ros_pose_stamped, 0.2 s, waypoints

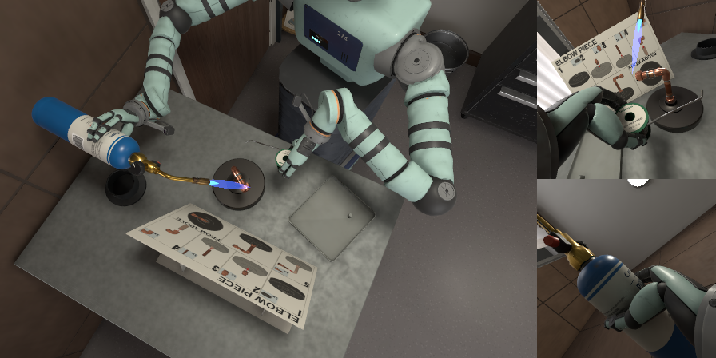R 711 -160 318, 94 33 3, -3 0 100, 65, tips 14 3 104, 18 82 106, 4 77 106. L 419 123 167, 12 -31 -94, -94 -34 0, 49, tips 14 -8 104, 18 -69 105, 3 -69 105. Base. Camera 689 314 979, -23 -22 -95, -68 74 -1
right_pose: {position: {x: 0.7110, y: -0.1598, z: 0.3179}, orientation: {x: 0.400, y: 0.570, z: 0.583, w: 0.418}}
right_gripper: {position: 0.0645}
right_thumb: {thumb_x: 0.0135, thumb_y: 0.0026, thumb_z: 0.1044}
right_index: {index_x: 0.0176, index_y: 0.0819, index_z: 0.1060}
right_middle: {middle_x: 0.0037, middle_y: 0.0775, middle_z: 0.1058}
left_pose: {position: {x: 0.4191, y: 0.1231, z: 0.1670}, orientation: {x: 0.808, y: -0.565, z: 0.139, w: 0.096}}
left_gripper: {position: 0.0485}
left_thumb: {thumb_x: 0.0140, thumb_y: -0.0076, thumb_z: 0.1044}
left_index: {index_x: 0.0179, index_y: -0.0689, index_z: 0.1053}
left_middle: {middle_x: 0.0032, middle_y: -0.0686, middle_z: 0.1054}
base: {forward: 0.0000, left: 0.0000, turn_left: 0.000}

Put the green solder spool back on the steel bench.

right_pose: {position: {x: 0.7189, y: -0.1542, z: 0.3550}, orientation: {x: 0.395, y: 0.545, z: 0.597, w: 0.437}}
right_gripper: {position: 0.0493}
right_thumb: {thumb_x: 0.0157, thumb_y: 0.0476, thumb_z: 0.0943}
right_index: {index_x: 0.0179, index_y: 0.0662, index_z: 0.1079}
right_middle: {middle_x: 0.0045, middle_y: 0.0621, middle_z: 0.1043}
left_pose: {position: {x: 0.4142, y: 0.0781, z: 0.1535}, orientation: {x: 0.780, y: -0.598, z: 0.145, w: 0.112}}
left_gripper: {position: 0.0335}
left_thumb: {thumb_x: 0.0171, thumb_y: -0.0437, thumb_z: 0.0953}
left_index: {index_x: 0.0165, index_y: -0.0451, index_z: 0.1003}
left_middle: {middle_x: 0.0040, middle_y: -0.0565, middle_z: 0.1026}
base: {forward: -0.0001, left: 0.0000, turn_left: 0.000}
